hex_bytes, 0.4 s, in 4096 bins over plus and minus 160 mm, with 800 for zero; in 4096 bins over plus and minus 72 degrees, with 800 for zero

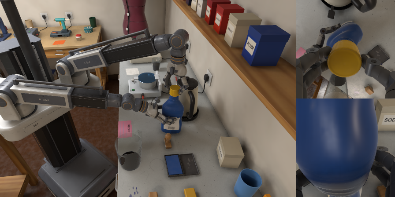R 119 718 749, 91 41 0, 0 0 -100, 53, tips 0 -37 145, 12 33 146, -12 31 146. L 123 545 749, 1 100 -1, 75 -1 -66, 40, tips 0 28 145, 12 -29 146, -12 -28 146. Camera 826, 0 62 78, 100 1 0

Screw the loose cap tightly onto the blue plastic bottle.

800800800800800800B2D8008008008008008008008008007FD80480C812806801CD3800800800800800800800800800
